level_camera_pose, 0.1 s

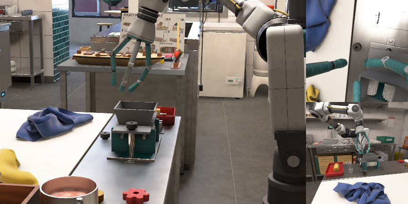R -84 296 1463, -32 94 -6, 84 26 -48, 43, tips 0 -27 200, 24 14 200, -25 14 200. Base. Camera 1309, 0 23 97, 100 -2 0
R479574616468594494584526452043t500500500i500500500m500500500 B500500500

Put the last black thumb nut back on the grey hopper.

R479575619466594495588529462043
